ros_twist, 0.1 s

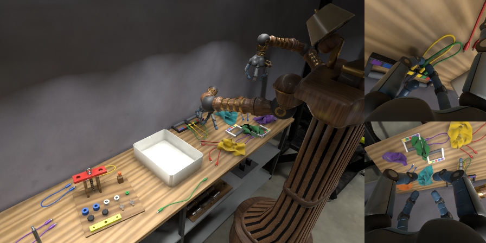R 561 -132 483, 5 -6 -100, 79 61 1, 60, tips 0 -40 179, 40 0 179, 0 39 179, -39 0 179. L 768 148 69, -3 29 -96, -100 -8 1, 163, tips 0 149 154, 15 0 180, 0 -34 132, -12 0 179. Base. Camera -479 1331 1170, 66 -52 -54, -59 -81 5

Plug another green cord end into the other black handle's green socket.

right_twist: {linear: {x: 0.000, y: 0.000, z: 0.000}, angular: {x: 0.00, y: 0.00, z: 0.00}}
right_gripper: {position: 0.060}
right_thumb: {thumb_x: 0.000, thumb_y: 0.000, thumb_z: 0.000}
right_index: {index_x: 0.000, index_y: 0.000, index_z: 0.000}
right_middle: {middle_x: 0.000, middle_y: 0.000, middle_z: 0.000}
right_ring: {ring_x: 0.000, ring_y: 0.000, ring_z: 0.000}
left_twist: {linear: {x: 0.074, y: 0.002, z: -0.071}, angular: {x: -0.02, y: -0.02, z: 0.08}}
left_gripper: {position: 0.164}
left_thumb: {thumb_x: 0.000, thumb_y: 0.000, thumb_z: 0.000}
left_index: {index_x: 0.000, index_y: 0.000, index_z: 0.000}
left_middle: {middle_x: 0.000, middle_y: 0.000, middle_z: 0.000}
left_ring: {ring_x: 0.000, ring_y: 0.000, ring_z: 0.000}
cmd_vel: {linear: {x: 0.000, y: 0.000}, angular: {z: 0.00}}
